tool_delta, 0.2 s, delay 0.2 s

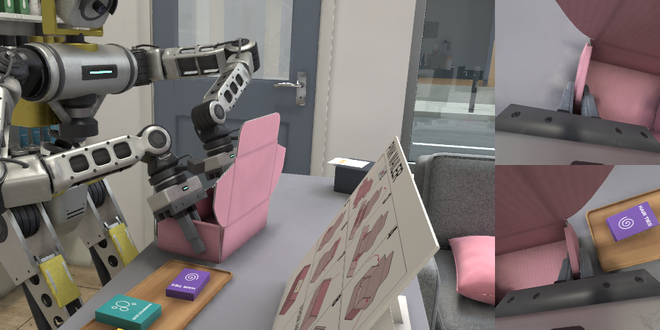R -75 363 815, 47 85 -22, -44 0 -90, 10. L -10 350 1017, 35 92 -17, -44 0 -90, 14. Base. Camera 392, 1 25 97, 100 -3 0

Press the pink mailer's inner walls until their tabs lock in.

R490502516499498500499 L523502517499514500499 B500500500
